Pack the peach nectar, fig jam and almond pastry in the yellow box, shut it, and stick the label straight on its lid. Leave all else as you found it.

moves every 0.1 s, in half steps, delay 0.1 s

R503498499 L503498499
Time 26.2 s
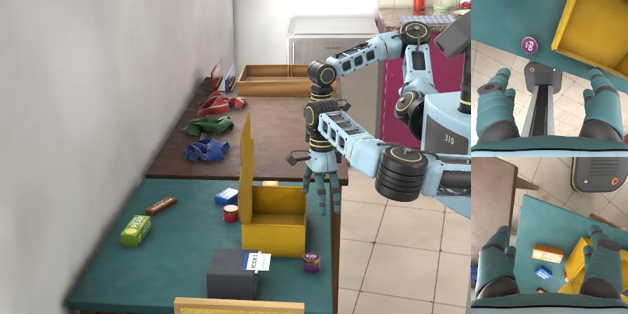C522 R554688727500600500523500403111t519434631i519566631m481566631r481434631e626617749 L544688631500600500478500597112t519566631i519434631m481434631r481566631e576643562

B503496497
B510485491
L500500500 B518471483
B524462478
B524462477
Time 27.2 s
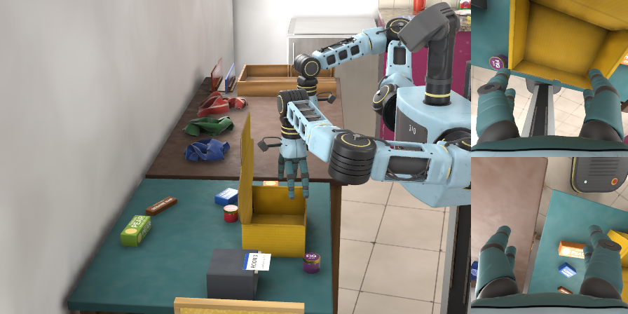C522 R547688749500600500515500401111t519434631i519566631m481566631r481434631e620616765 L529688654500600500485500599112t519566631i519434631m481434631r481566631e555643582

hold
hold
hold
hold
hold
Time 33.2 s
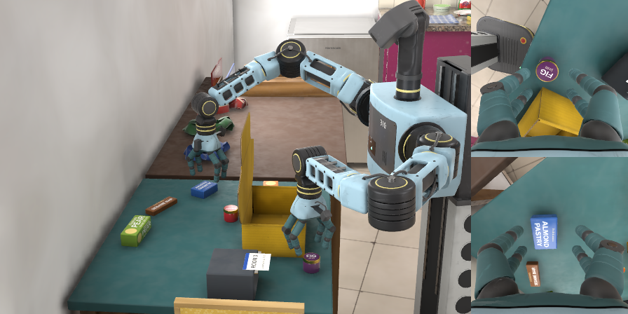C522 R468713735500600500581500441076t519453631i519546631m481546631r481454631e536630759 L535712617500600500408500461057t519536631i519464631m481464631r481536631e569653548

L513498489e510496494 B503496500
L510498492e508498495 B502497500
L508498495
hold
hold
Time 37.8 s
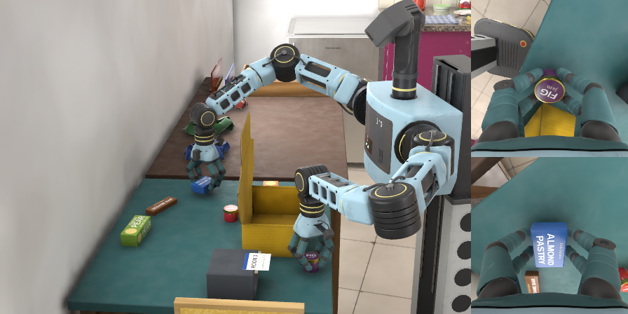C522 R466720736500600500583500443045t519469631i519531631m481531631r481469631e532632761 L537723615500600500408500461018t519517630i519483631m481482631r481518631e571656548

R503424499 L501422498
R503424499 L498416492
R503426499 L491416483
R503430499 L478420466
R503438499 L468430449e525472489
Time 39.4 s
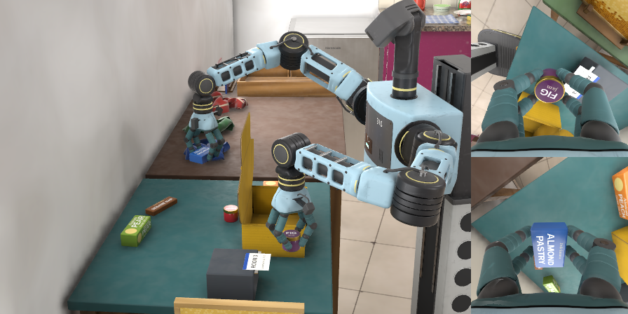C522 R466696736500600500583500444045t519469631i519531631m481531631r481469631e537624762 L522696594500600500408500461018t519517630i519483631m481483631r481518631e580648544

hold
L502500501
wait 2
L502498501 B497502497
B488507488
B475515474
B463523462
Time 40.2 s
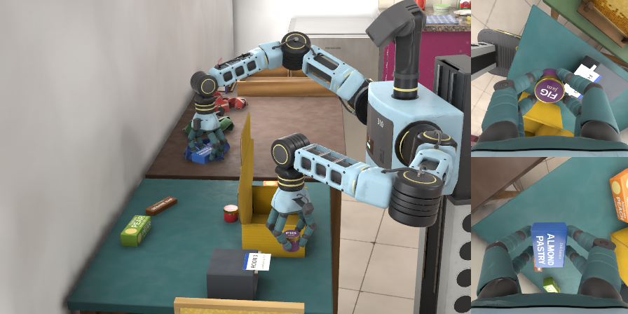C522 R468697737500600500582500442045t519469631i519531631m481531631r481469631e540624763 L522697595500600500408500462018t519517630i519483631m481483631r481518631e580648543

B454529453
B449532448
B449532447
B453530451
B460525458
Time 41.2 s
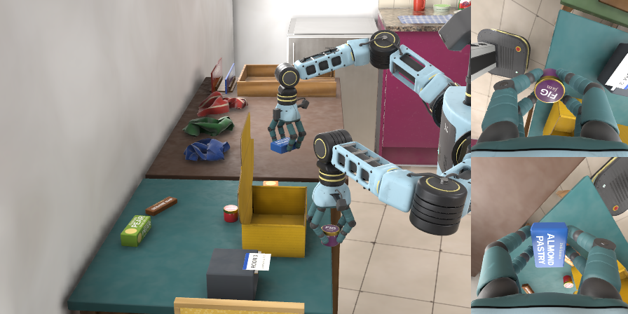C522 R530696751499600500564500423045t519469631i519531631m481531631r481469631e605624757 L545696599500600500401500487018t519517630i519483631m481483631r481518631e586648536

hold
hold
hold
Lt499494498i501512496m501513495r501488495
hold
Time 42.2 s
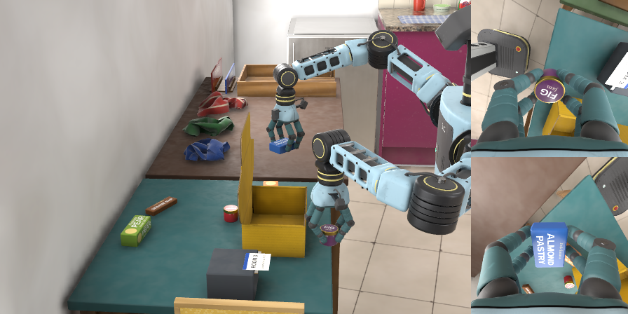C522 R530696752500600500564500423045t519469631i519531631m481531631r481469631e605624758 L545696600500600500401500487018t519517630i519483631m481483631r481518630e586648536

R514486524500510500500
R526476543500518500500
R541468561500526500500e540488519
R555462576500532500500e551484523
R567460583500540500500e564484526
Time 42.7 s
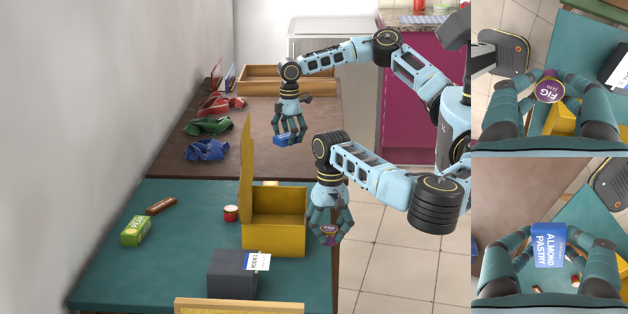C522 R534692759499600500555500417045t519469631i519531631m481531631r481469631e609623760 L545696600500600500401500487018t519517630i519483631m481483631r481518630e586648536

R579462586501546498500e573490529
R590468583501550498500e581498531
R597480576501552498500e587504530
R599492560501552498500e588512528
R598506542501550498500e589522527
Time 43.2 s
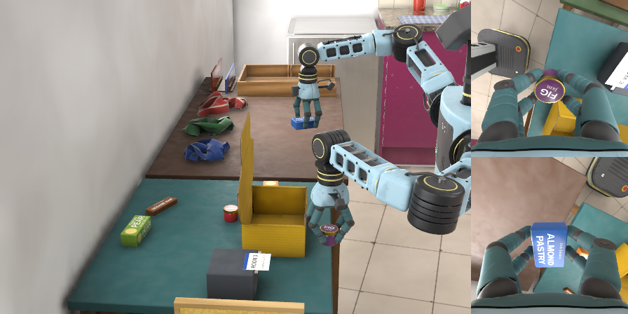C522 R551686777499600500524500403045t519469631i519531631m481531631r481469631e626622767 L545696600500600500401500487018t519517630i519483631m481483631r481518630e586648536

R591520519501548498500e584532524
R582536495501546498500e576542521
R569550462499544497500e564558521
R550560423499538497500e543588525 Li501512496m501513495r501488496
R528556398499526497500e519622527
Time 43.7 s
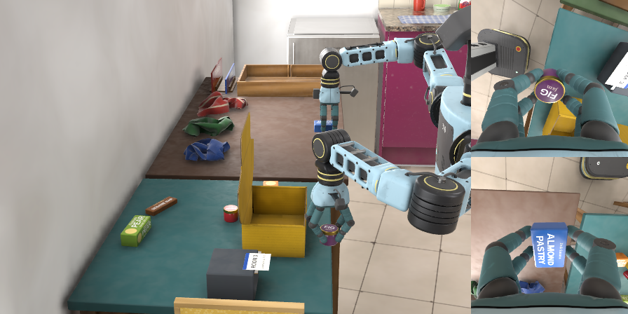C522 R568692778499600500490500401045t519469631i519531631m481531631r481469631e644630772 L545696600500600500401500487018t519517630i519483631m481483631r481518630e586648536

R506542387501514498500e487632522
R490524387e462622513 Le501502503
R481512382500498500500e441602505
R475502376498492499500e428578497
R475492369500488500500e411556490
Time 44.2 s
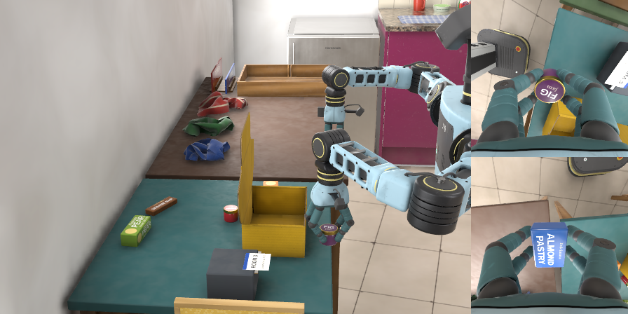C522 R568700754500600500481500402045t519469631i519531631m481531631r481469631e643653776 L545696600500600500401500487018t519517630i519483631m481483631r481518631e586648536

R475480369500484500500e407532485 Le503496499
R480470372499482502500e407516480
R485464380497480501500e411496478
R492462391497480501500e417482475
R497462406498482499500e428472476
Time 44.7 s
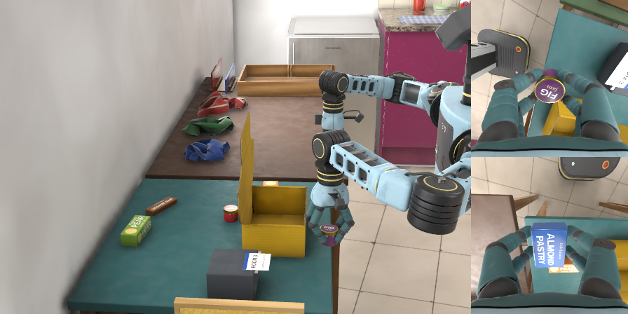C522 R563695727500600500493500400045t519469631i519531631m481531631r481469631e624660773 L545696600500600500401500487018t519517630i519483631m481483631r481518631e586648536

R502464422498484499500e444468481
R504468438498486499500e455470483
R505472452499490502500e468468488
R505478464499492502500e478474490
R504484477e485482494
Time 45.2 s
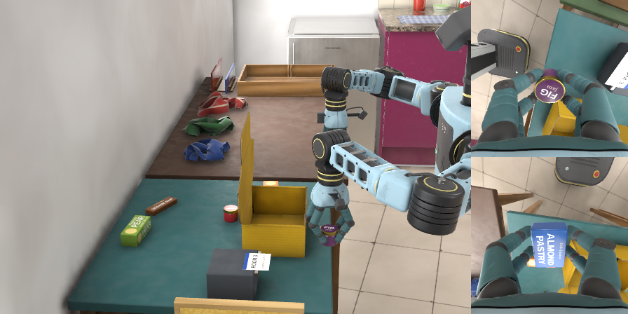C522 R563689712500600501504501400045t519469631i519531631m481531631r481469631e611654769 L545696600500600500401500487018t519517630i519483631m481483631r481518631e586648536

R504490486e490492494
Re495498497
R503498499
hold
hold
hold
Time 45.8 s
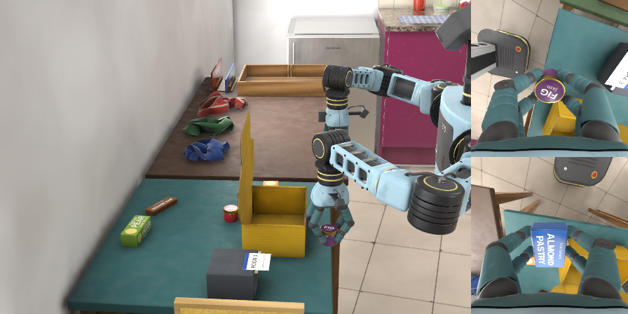C522 R564687710500600500505500400045t519469631i519531631m481531631r481469631e610652768 L545696600500600500401500487018t519517630i519483631m481483631r481518631e586648536

R480504483500502500500
R452508467500504500500
R423514445500508500500
R406516435500510500500
R397518426500510500500e409498421
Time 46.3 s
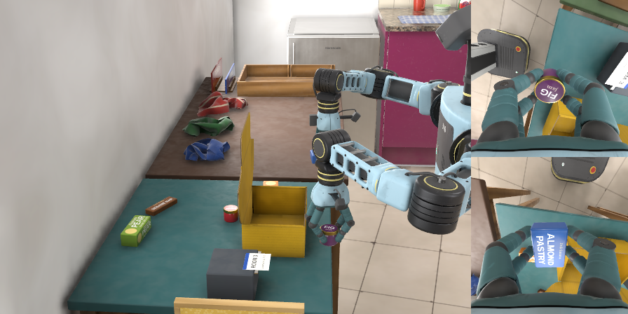C522 R555689704501600500503500400045t519469631i519531631m481531631r481469631e603653764 L545696600500600500401500487018t519517630i519483631m481483631r481518630e586648536

R394520424499510502500
R392520423499510502500
R391520425500512504500
R391518425500512504500
R395518427500512504500
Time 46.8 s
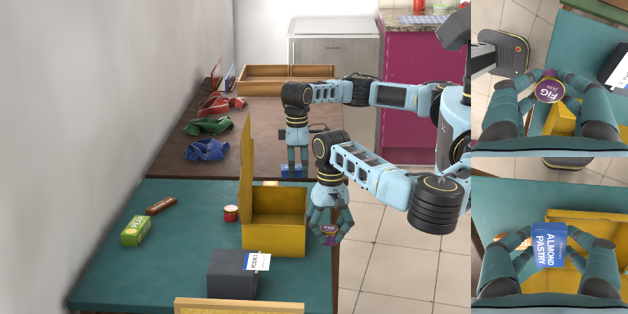C522 R532693688502600500495500400045t519469631i519531631m481531631r481469631e585653745 L545696600500600500401500487018t519517630i519483631m481483631r481518631e586648536

R408516435
R425514447500508504500
R454508468
R479502485t500507499
hold
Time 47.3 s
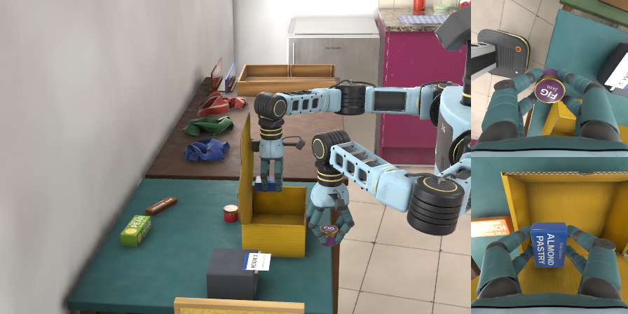C522 R515696677501600500489500401045t519469631i519531631m481531631r481469631e576652724 L545696599500600500401500487018t519517630i519483631m481483631r481518631e586648536

Li501512496m501513495r501488496
Li501512496m501513495r501488496
Li501512496m501513495r501488496
Li501512496m501513495r501488496
Li501512496m501513495r501488496
R502500504 Li501512496m501513495r501488496
Li501512496m501513495r501488496
Li501512496m501513495r501488496
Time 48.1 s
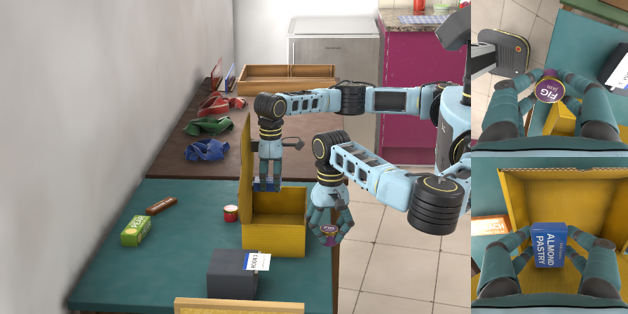C522 R515696676500600500489500401045t519469631i519531631m481531631r481469631e575652723 L545696599500600500401500487018t519517630i519483631m481483631r481518631e586648536

Li501512496m501513495r501488496
Li501512496m501513495r501488496
Li501512496m501513495r501488496
Li501512496m501513495r501488496
R502512501 Li501512496m501513495r501488496
R503536499 Li501512496m501513495r501488496
R504566498 Li501512496m501513495r501488496
R503588499 Li501512496m501513495r501488496
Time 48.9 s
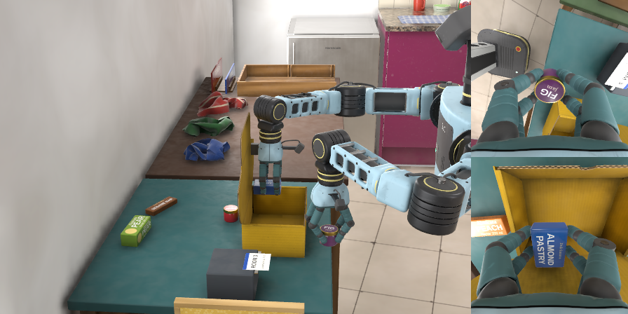C522 R515699677500600500489500401045t519469631i519531631m481531631r481469631e575653723 L545696599500600500401500487018t519517630i519483631m481483631r481518631e586648536

R503598499e502540497 Li501512496m501513495r501488496
R502598501e501538494 Li501512496m501513495r501488496
R503588502 Li501512495m501513495r501488496
R503570502 Lt500494499i501512495m501513495r501488496
R503546502 Li501512495m501513495r501488496
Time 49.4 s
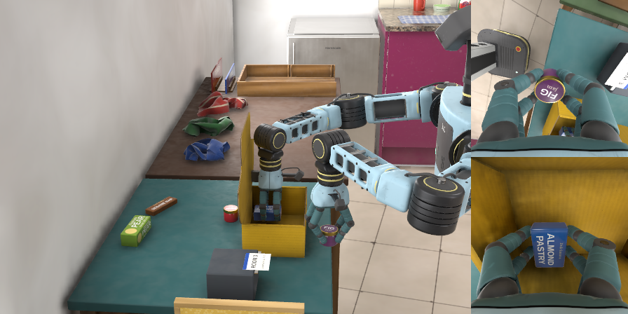C522 R515720676500600500489500401045t519469631i519531631m481531631r481469631e576661723 L545696600500600500401500487018t519518630i519483631m481483631r481518631e586648536

Li501511496m501513495r501487496
R503508502500500500500 Lt499493498i501511496m501513495r501487496
Li501511496m501512495r501487496
Li501511496m501512495r501487495
Li501511496m501512495r501487495
Rt500505499i500490498m500490498r500509498 L501498505500498500500i501511496m501512495r501487495
Rt500502500i500497500m500497500r500503500 L496498526500488500500i501511496m501512496r501487496
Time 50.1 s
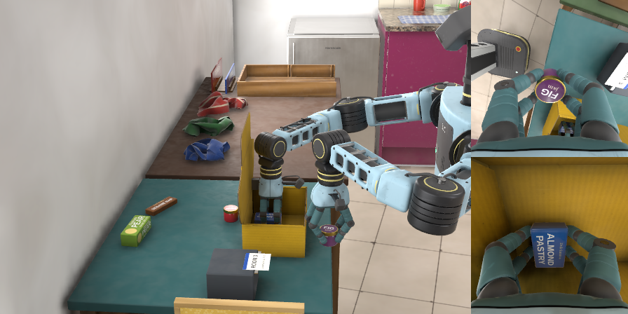C522 R515725676500600500489500401045t519469631i519531631m481531631r481469631e576664722 L545696599500600500401500487018t519518631i519484631m481483630r481518631e586648536

R502496501t500499500i500501500m500501500r500499500 L492498553500474500500i501511496m501512496r501487496
R502474501t500497500i500503500m500503500r500497500 L484498586500458500500i501511496m501512496r501487496
R501450503t500495500i500505500m500505500r500495500 L481498607500446500500i501511496m501513495r501487495
R502422504500498500500t500493500i500507500m500507500r500493500 L478498620500440500500i501511496m501513495r501487495
R505408508500494500500t500495500m500505500r500495500 L478498624501438503500i501511496m501512495r501487495
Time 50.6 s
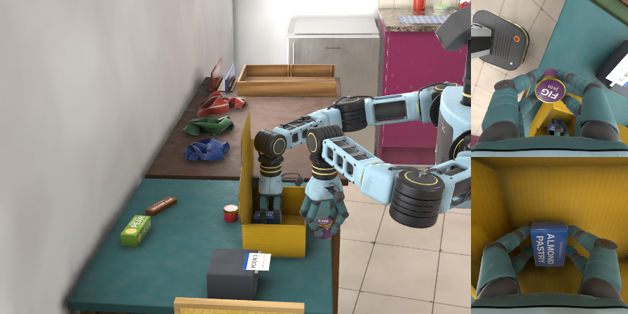C522 R515721676500600500489500401052t519465631i519534631m481534631r481466631e576663722 L542696611500600500406500467018t519518631i519484631m481483630r481518631e577647544

R510402522500482500500t500498500i500503500 L478498624501438503500i501511496m501512496r501487496
R515404541500468500500 L478498624501438503500i501511496m501512496r501487496e444486611
R524420570500446500500 L478498624502438501500i501511496m501512496r501487496
R532442595500426500500e529472582 L476496623502438501500i501511496m501512495r501487495
R537468615500408500500 L476498623502436501500i501511496m501512495r501487495
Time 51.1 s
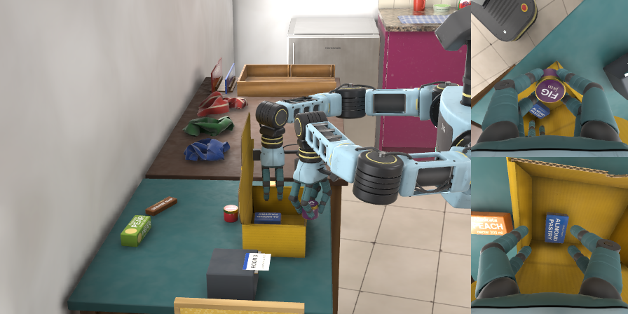C522 R516702682500600500505500400061t519461631i519539631m481539631r481461631e577655729 L537696637500600499430500429018t519518631i519484631m481483630r481518631e564645566

R540486626501400498500 L476498623501436503500i501511496m501512495r501487495
R541496631501396498500 L478498624501438503500i501511496m501512496r501487495
R541502631501394498500 L478498620501440503500i501511496m501512496r501487495
R528508623501392498500 L480498604503446502500i501511496m501512496r501487495
R509518607501390498500 L486498582503456502500i501511496m501512495r501487495
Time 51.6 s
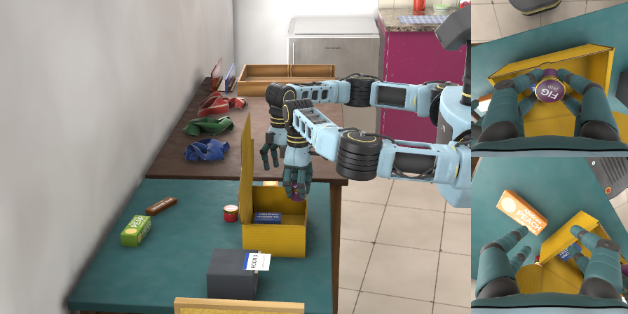C522 R524698708500600500569500428061t519461631i519539631m481539631r481461631e588654750 L532696663501600499469499405018t519518631i519484631m481483630r481518631e560643593

R473540574501396498500 L491498551503472502500i501511496m501512495r501487495
R445562542500408500500e480516474 L495498520501486503500i501511496m501512495r501487495
R447576515502438501500e474520466 Li501511496m501512496r501487495
R468574502502466501500e480520474 Li501511496m501512496r501487495
R489550498 Li501511496m501512496r501487495
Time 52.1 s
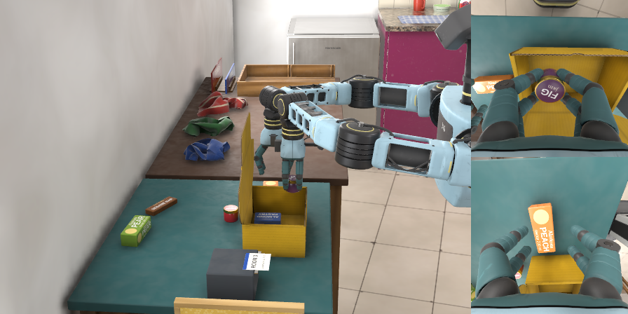C522 R519707724501600499599499490061t519461631i519539631m481539631r481461631e590656752 L529696675500600500489500401018t519518631i519484631m481483630r481518631e561643605

Li501511496m501512496r501487495
R501506498 Li501511496m501512495r501487495
Li501511496m501512495r501487495
Li501511496m501512496r501487495
Li501511496m501512496r501487495
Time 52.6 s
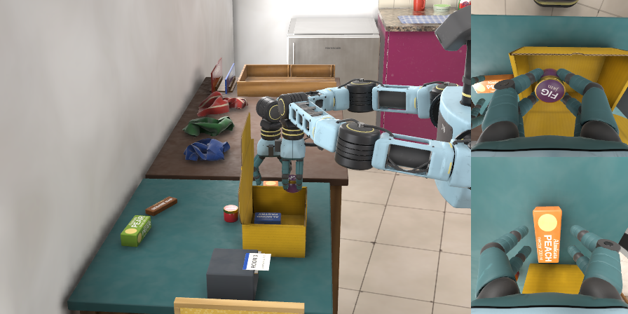C522 R517714724501600500600499495061t519461631i519539631m481539631r481461631e589658750 L529696675499600500489500401018t519518631i519484631m481483630r481518631e561644605

Li501511496m501512496r501487495
R502498497 Li501511496m501512496r501487495
R501498494 L502498497
hold
hold
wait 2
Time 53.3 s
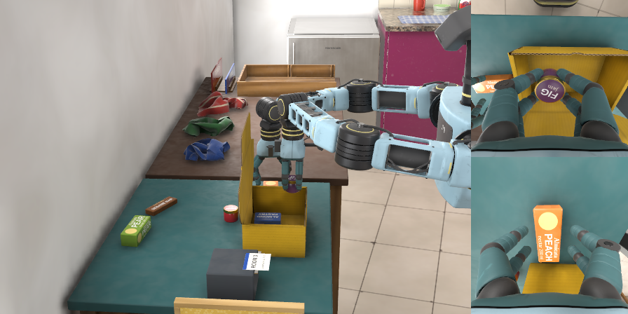C522 R517714723501600500600499495061t519461631i519539631m481539631r481461631e589658750 L529696675500600500489500401018t518518631i519484631m481483630r481518631e561644604

L501522494
L500548493
L500576493
L500590496
L504594498
L504590498
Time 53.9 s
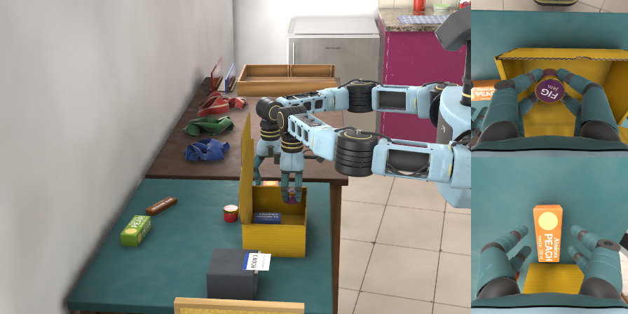C522 R517714723501600500600499495061t519461631i519539631m481539631r481461631e589658750 L529707674500600500489500401018t518518631i519484631m481483630r481518631e560649604

R504496498 L504574498
L502556497
L502532497
hold
hold
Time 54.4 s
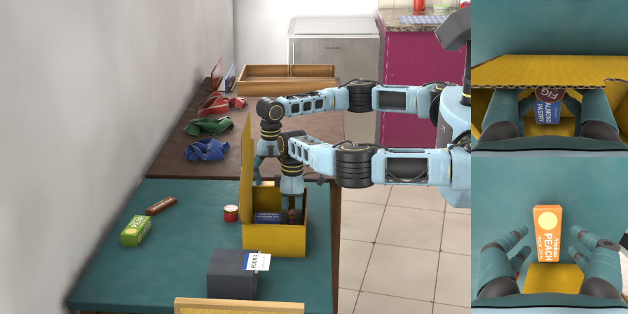C522 R517714723501600500600499495061t519461631i519539631m481539631r481461631e589658750 L529722674500600500489500401018t518518631i519484631m481483630r481518631e561656605

hold
R500510496r500501500 Lt500494498i501508497m501509497r501490496
R498520492 L501494498t500498499i500503499m500503499r500497499
R498526492 L501474498t500501500i500499500m500499500r500501500
R499526495 L501448498t500504500i500497500m500497500r500503500
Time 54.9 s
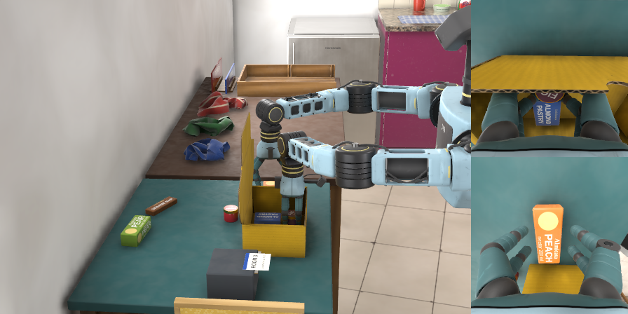C522 R517716723501600500600499495061t519461631i519539631m481539631r481461631e589659750 L529722674500600500489500401020t519518631i519483631m481482631r481519631e561656604

L501420494500502500500t500505500i500495500m500495500r500505500
R504508498 L500406488500506500500t500513500i500486500m500486500r500513500
L498396476500514500500i500487500m500489500r500513500
L491398460500524500500t500507500i500492500m500493500r500507500
L485404435501538498500t500501500r500502500
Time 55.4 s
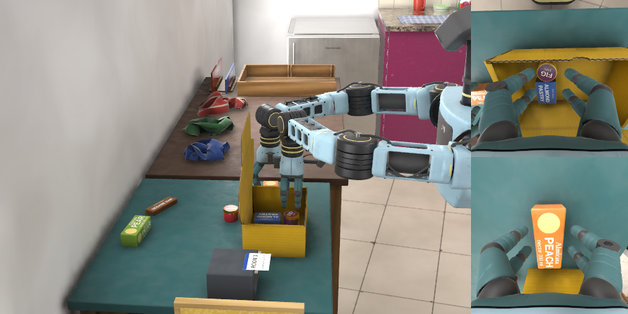C522 R517719722501600500600499495061t519461631i519539631m481539631r481462631e588661749 L529705672499600500484500401045t519531631i519470631m481470631r481531631e560649602

R501498498 L478414415498552499500
L473426396498564499500
L468436384498572499500
L468444377498576499500
L467448374498578499500
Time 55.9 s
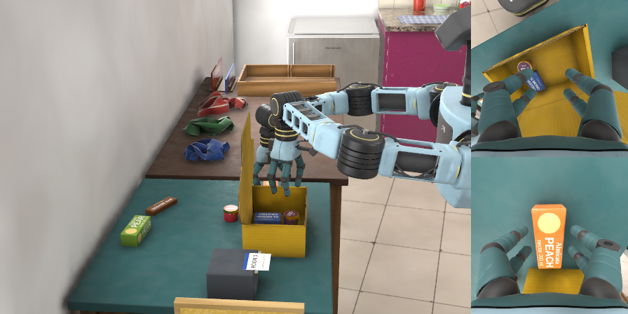C522 R516719722501600500600499495061t519461631i519539631m481539631r481462631e588661749 L523688653499600500445500416046t519531631i519469631m481469631r481532631e560641587

L467448371498578499500
L466446373498578499500
L466446373500578500500
L466448373500578500500
L466448373497578501500
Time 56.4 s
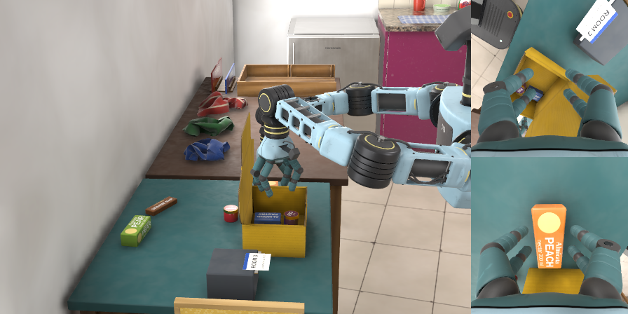C522 R516719722501600500600499495061t519461631i519539631m481539631r481462631e588661749 L515677626500600501409500459046t519531631i519469631m481469631r481532631e564639570

L468448377497576501500
L472456393497566501500
L478464415497554501500
L486478448498534499500
hold
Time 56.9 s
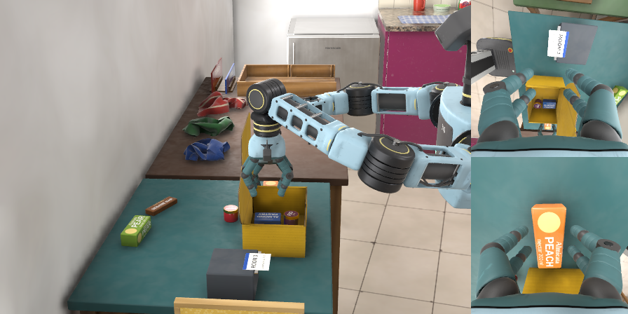C522 R516719722501600500600499495061t519461631i519539631m481539631r481462631e588661749 L509667603500600500400500507046t519531631i519469631m481469631r481532631e568637560

hold
L503500499499500502500
hold
hold
hold
